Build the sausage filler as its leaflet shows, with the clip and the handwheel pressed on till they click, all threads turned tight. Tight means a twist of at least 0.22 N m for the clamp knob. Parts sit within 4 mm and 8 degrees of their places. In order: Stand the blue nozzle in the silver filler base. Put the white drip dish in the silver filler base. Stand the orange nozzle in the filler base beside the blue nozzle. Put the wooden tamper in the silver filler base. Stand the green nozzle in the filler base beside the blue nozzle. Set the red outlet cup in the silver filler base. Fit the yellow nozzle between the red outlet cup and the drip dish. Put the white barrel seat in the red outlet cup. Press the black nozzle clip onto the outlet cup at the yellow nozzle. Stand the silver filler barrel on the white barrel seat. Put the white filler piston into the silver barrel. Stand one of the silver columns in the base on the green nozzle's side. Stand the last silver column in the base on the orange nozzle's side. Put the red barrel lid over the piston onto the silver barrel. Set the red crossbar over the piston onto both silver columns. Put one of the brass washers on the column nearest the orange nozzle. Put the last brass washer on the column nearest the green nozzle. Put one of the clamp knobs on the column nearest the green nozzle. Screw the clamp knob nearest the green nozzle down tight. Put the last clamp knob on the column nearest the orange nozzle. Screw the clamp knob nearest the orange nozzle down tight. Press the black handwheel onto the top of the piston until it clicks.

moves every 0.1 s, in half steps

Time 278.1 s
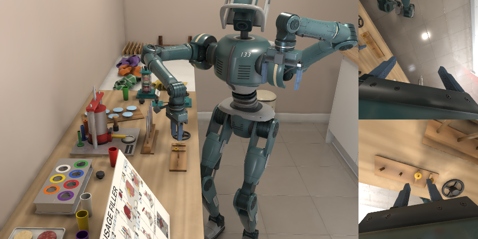C526 R495693590500600500452500588042e464619657 L586617551500600500580500440110e650580585

R500536500
R500518500
R500510500
hold
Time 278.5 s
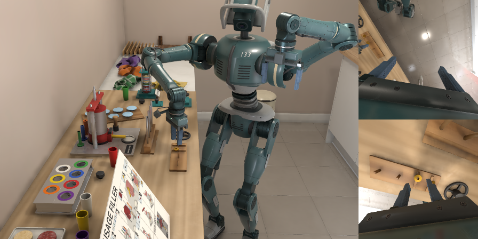C526 R495697590500600500452500588042e464622657 L586617551500600500580500440110e650580585

hold
R500500500
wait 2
R500512500
R500524497499502502500
R500532497
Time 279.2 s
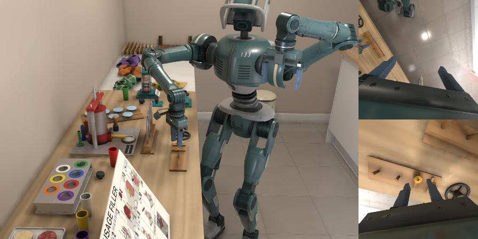C526 R494699590500600500453500588042e465624656 L586617551500600500580500440110e650580585

R500534500
R500530500
R500520500
R500510500
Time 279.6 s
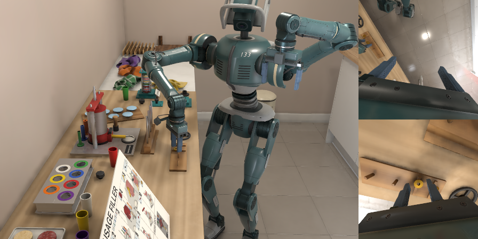C526 R495705590499600500453500588042e465627655 L586617551500600500580500440110e650580585

hold
R500500500
R500500500500500500460
R500500500500500500460
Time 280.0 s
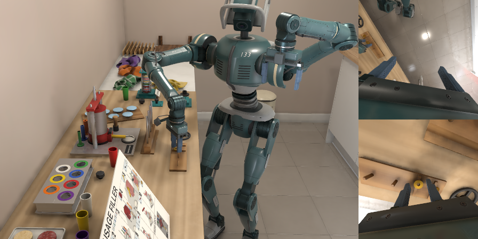C526 R494706590499600500453500588036e465627655 L586617551500600500580500440110e650580585

R500500500500500500460
hold
hold
hold
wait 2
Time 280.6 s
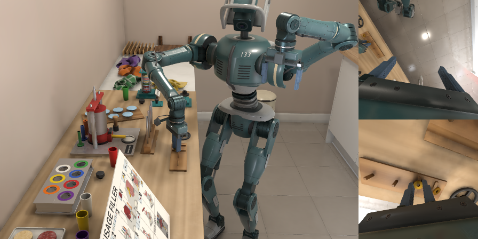C526 R495706590499600500453500588022e465627655 L586617551500600500580500440110e650580585

R500482500
R499460502
R497430500
R493408502
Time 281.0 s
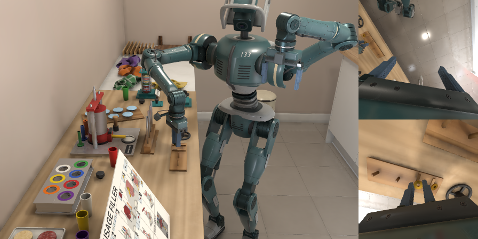C526 R494697590499600499453500588022e464623657 L586617551500600500580500440110e650580585

R477400511
R460402518
R445406524
R434414529e480456547
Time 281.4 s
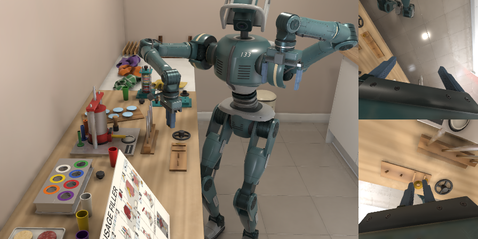C526 R487676594500600499453500588022e460613664 L586617551500600500580500440110e650580585

R426424533
R421430537
R413440541
R408452542
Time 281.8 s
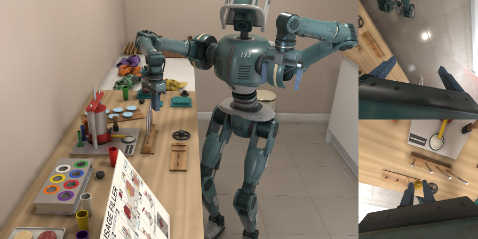C526 R470661602500600499453501588022e456607676 L586617551500600500580500440110e650581585

R405466542
R401472544
R399476547
R400478546502498501500
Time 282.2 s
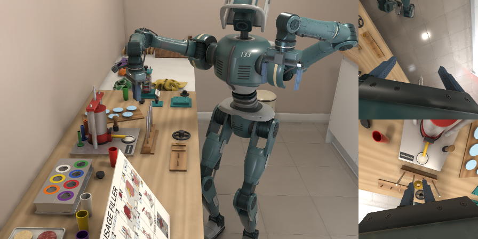C526 R449654611500600499453501588022e452607686 L586617551500600500580500440110e650581585

R400480546
R400480546
R399478547e497494515
R400478546500500500500e500492507
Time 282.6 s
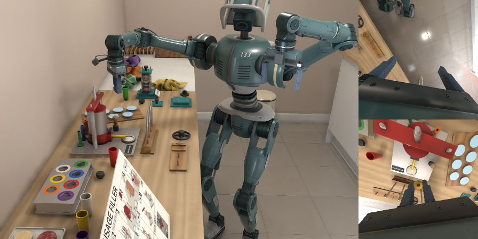C526 R427650621500600500452500588022e451607692 L586617551500600500580500440110e650580585

R404484544
R410490541
R433496530502500501500
R456498520
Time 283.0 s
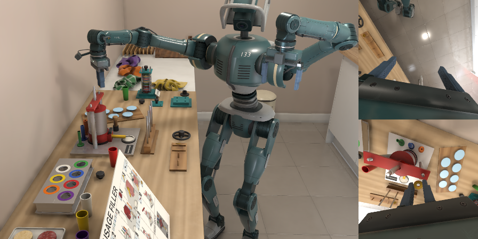C526 R409647630500600500452500588022e451607690 L586617551500600500580500440110e651580585

R481498509
R494500501500500500500
R500500500
hold
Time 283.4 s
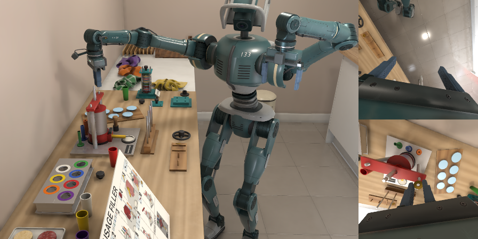C526 R406647631500600500452500588022e451607689 L586617551500600500580500440110e651580585

hold
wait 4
R500512500
R499526502499500502500
R499530504
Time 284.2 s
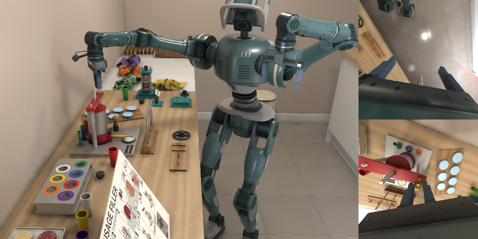C526 R406650632500600500452500588022e451608690 L586617551500600500580500440110e651580585

R499526504
R500516503
R500506500
hold
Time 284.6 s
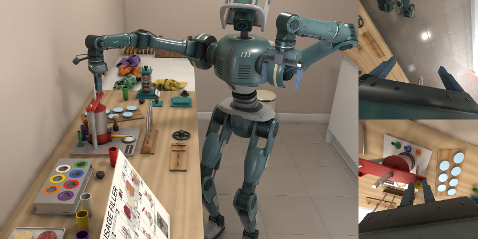C526 R406653632500600500452500588022e450610692 L586617551500600500580500440110e651580585

hold
hold
R499504502499500502500
R499508502
R499510502
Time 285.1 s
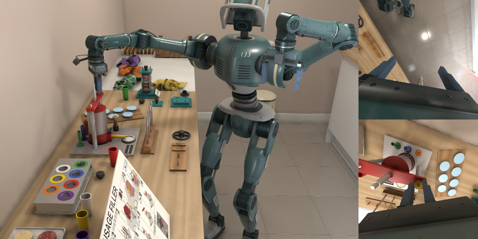C526 R406654632499600499452500588022e450610693 L586617551500600500580500440110e651580585

R500510500
R500510500
R500510500
R500510500
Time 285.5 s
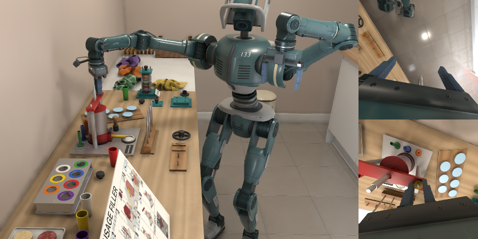C526 R406656632499600499452500588022e450611693 L586617551500600500580500440110e651580585

R500510500
hold
R500500500
hold
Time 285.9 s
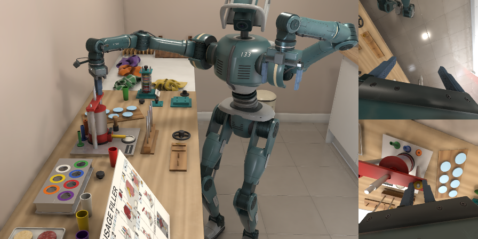C526 R406657632499600499452500588022e450611693 L586617551500600500580500440110e651580585

hold
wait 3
R500500500500500500511
hold
hold
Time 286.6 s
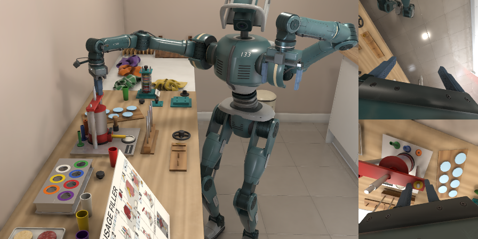C526 R406657632499600499452500588033e450611694 L586617551500600500580500440110e651580585

hold
R500498500
R501482498
R504464498499498502500
R519450494498494503500
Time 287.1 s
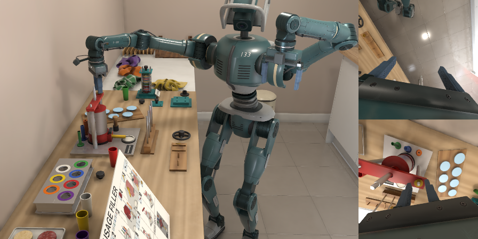C526 R406653632498600499452500588033e450610693 L586617551500600500580500440110e651580585

R538452488496488505503
R565474478494478508500
R587500472493470510500
R600516469490466510500
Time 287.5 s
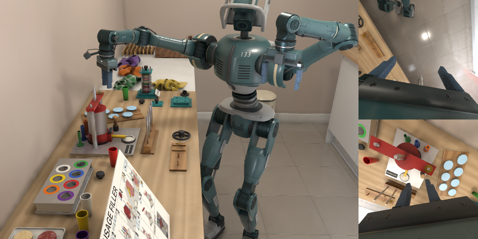C526 R419647628493600494439500579036e450608699 L586617551500600500580500440110e651580585

R604522467489464512503
R605524468489466512500
R606524466489466509500e499502512
R608522465487464508500e500498503
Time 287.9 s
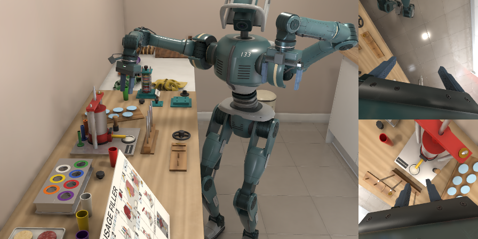C526 R441652621487598484421500561039e449609704 L586617551500600500580500440110e651580585

R608522465485464507503
R608524465485464507500
R605526465486466505500
R604536467486466505500
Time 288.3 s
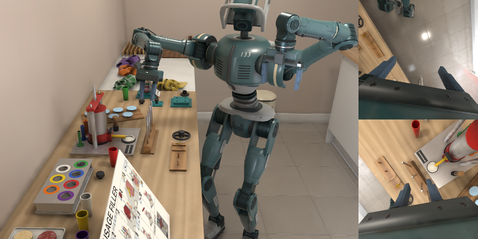C526 R464657613488595471408500539042e449610701 L586617551500600500580500440110e650580585

R600546469485468504500
R590564472486472502500e499518467
R575578476489476502503e500524463
R564592480490480500500e500536463
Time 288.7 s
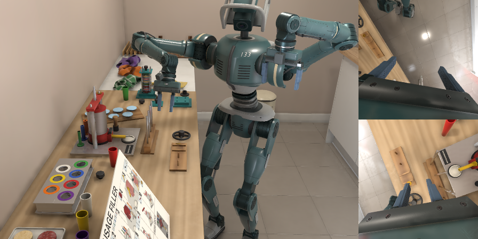C526 R484670607492591459402500518045e449614693 L586617551500600500580500440110e651580585

R552596483493482500500e500542466
R545594486493484500500
R541586488493488500500
R530562492496492499500
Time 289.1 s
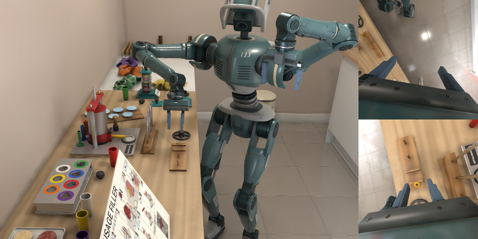C526 R494690603497589454400500507045e450624686 L586617551500600500580500440110e650581585

R519540494497494500500
R508520496
R504510498
hold
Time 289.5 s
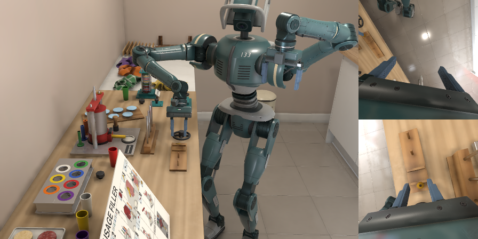C526 R497696603498588453400500504045e450628683 L586617551500600500580500440110e650581585

hold
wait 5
R499500502
hold
hold
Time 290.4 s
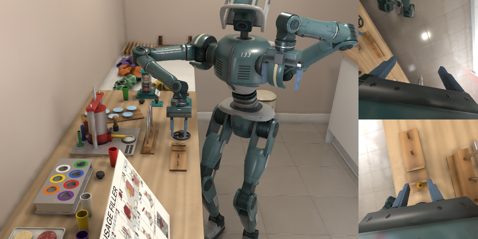C526 R497696603498588453400500504045e450628683 L586617551500600500580500440110e650581585

hold
R499510502501498498500
R498522503503498500500
R498532506504500501500
R500536507504498501500e502510494
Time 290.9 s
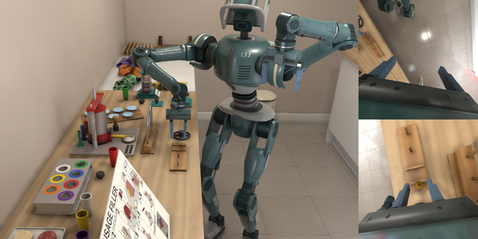C526 R496700603498589454400500503045e450630683 L586617551500600500580500440110e650581585

R499532504
R499522502
R500514500
R500504500
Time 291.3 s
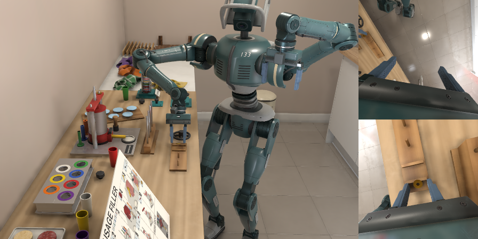C526 R496706604499590455400500502045e451632682 L586617551500600500580500440110e650580585

hold
hold
R500500500
R500502500501502498500
R502504501
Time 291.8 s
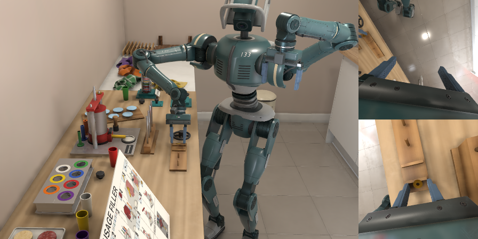C526 R496706604499590456400500503045e451632682 L586617551500600500580500440110e650580585

R502504501
hold
R500502500
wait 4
R500500500500500500460
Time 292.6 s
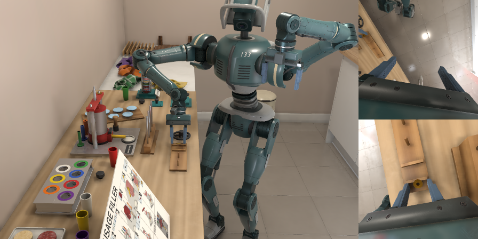C526 R496707604499590456400500503045e451632682 L586617551500600500580500440110e650580585

R500500500500500500460
R500500500500500500460
R500500500500500500465
hold
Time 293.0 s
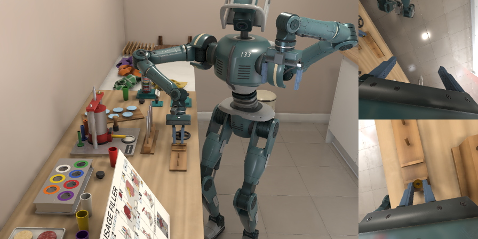C526 R496707604499590456400500503023e451632682 L586617551500600500580500440110e650580585

hold
hold
hold
R500482500
R499460502
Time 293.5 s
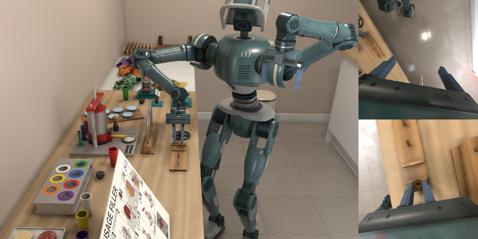C526 R496704604499590456400501503022e451632683 L586617551500600500580500440110e650580585

R491432506502500501500
R480412510504500501500e493442527
R466404520507498500500
R453402527507496500500
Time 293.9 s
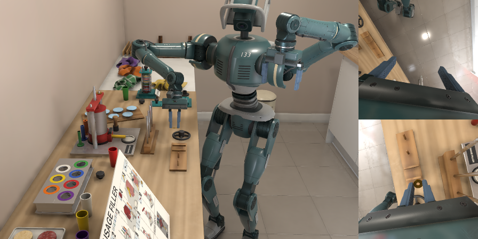C526 R491685607499591459400500502022e449621689 L586617551500600500580500440110e650581585

R446406530508496499500
R443408530510496500500
R438412534512496501500
R433420538512496501500
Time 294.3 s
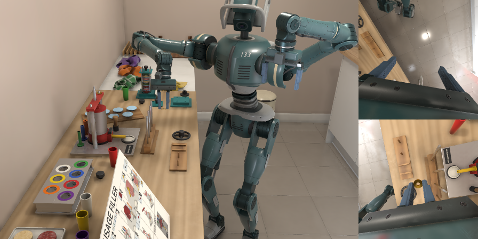C526 R478665615501594465400500499022e448614702 L586617551500600500580500440110e650581585

R423442545512496501500e503484554
R411464551514496501500e503492554
R411484551514494501500
R419498547514494501500
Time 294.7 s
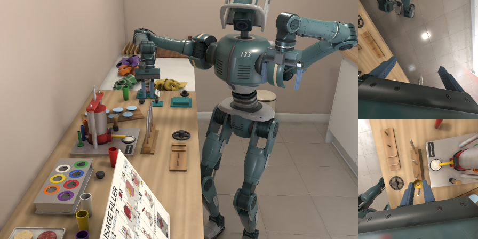C526 R460658625502597474400501495022e449612713 L586617551500600500580500440110e651580585

R445508531
R471514516506498502500
R488512506
R493506502
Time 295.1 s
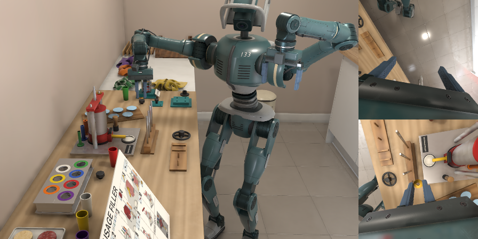C526 R454661629502598478400500494022e449614716 L586617551500600500580500440110e651580585

R497502500
R500502500
hold
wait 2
B501501499
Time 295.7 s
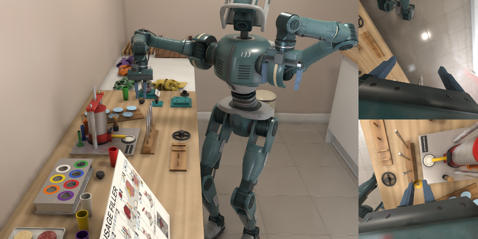C526 R454661629501597478400500494022e449614716 L586617551500600500580500440110e651580585

B505504498
B512509496
B518515493
B524520491
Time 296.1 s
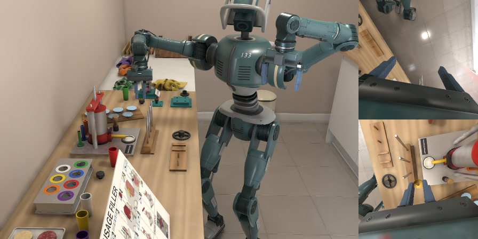C526 R454661625501597477400500495022e450614712 L585616545500600500579500439110e650580578

B529524489
B534527488
B538530486
B541533484
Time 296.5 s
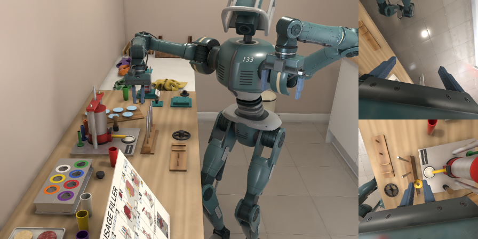C526 R452661611500597478400500499022e451614698 L580616527500600500577500436110e646580558

B543535483
B545536483
B546537483
B545536483
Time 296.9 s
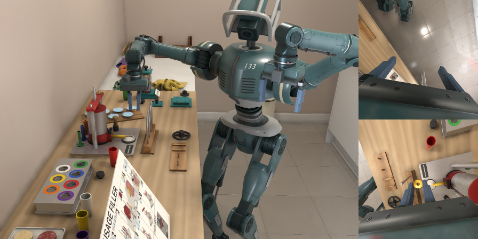C526 R450661593499597478400500504022e453614680 L573617502500600500574500432110e641580530

B545536483
B543534484
B540532485
B537530486
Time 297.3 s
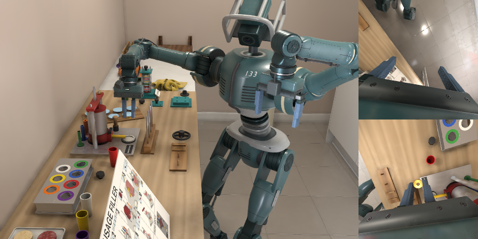C526 R446661575498598478400500509022e454614663 L565617479500600500570500429110e634580503

B533527488
B527522490
B522518491
B517513493
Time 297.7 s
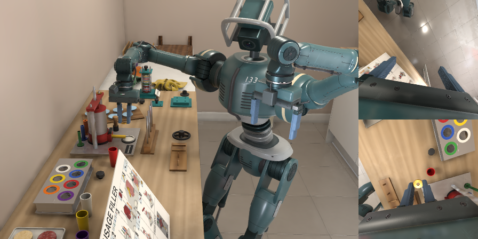C526 R443661564497598478401500512022e454614651 L559617463500600500568500427110e629580485

B511508496
hold
hold
hold
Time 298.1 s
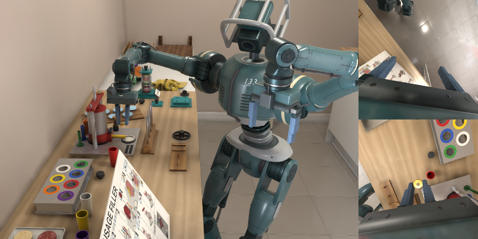C526 R443661561497597478401500513022e454614648 L558617460500600500567500426110e627580482

hold
hold
hold
hold
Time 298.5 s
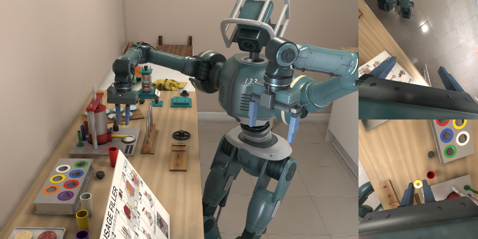C526 R443661562497597478401500513022e454614648 L558617460500600500567500426110e627580482

R487496511503500500500
R472490524506498499500
R454480543508496499500
R440474555510496500500
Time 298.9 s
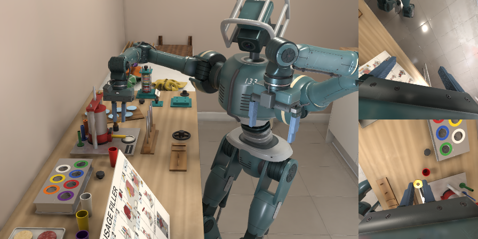C526 R437659567498598481401500511022e454615650 L558617460500600500567500426110e627580482

R428470564513494499500
R423470568513494499500
R420470568513494499500
R422470569516494499500e502486497
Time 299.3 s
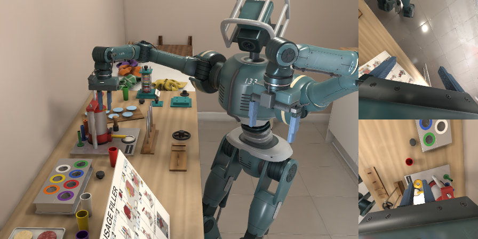C526 R421652581500599490400500507022e455614652 L558617460500600500567500426110e627580482

R426470564514494501500e500482490
R433472558512496501500
R450480545510498500500
R467488528507498500500
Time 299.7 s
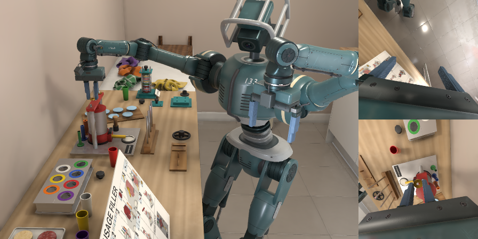C526 R407647593500600498400501504022e455611649 L558617460500600500567500426110e627580482

R483494513
hold
hold
hold
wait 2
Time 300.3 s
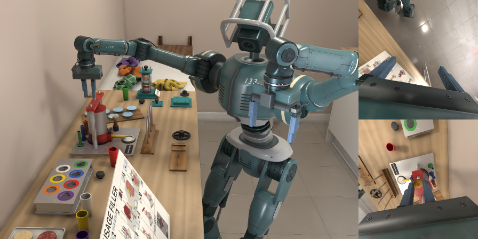C526 R405646595500600500400500503022e455611648 L558617460500600500567500426110e627580482

hold
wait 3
R499514502
R500528503
R500534503
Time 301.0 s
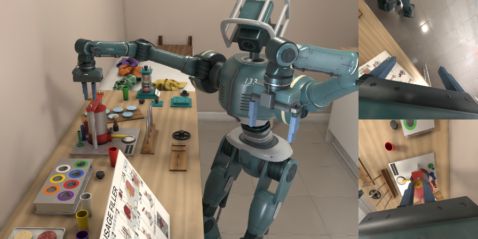C526 R405650595500600500400500503022e455612649 L558617460500600500567500426110e627580482

R499528502
R499518502
hold
R500500500
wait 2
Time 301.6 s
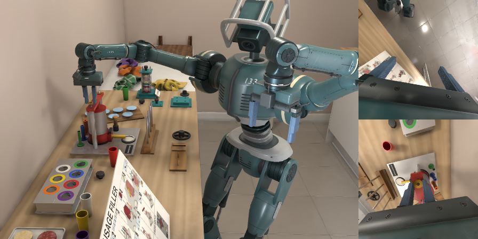C526 R405653596500600500400500503022e455613650 L558617460500600500567500426110e627580482

R501502498
R501508498
R500510500
R500510500
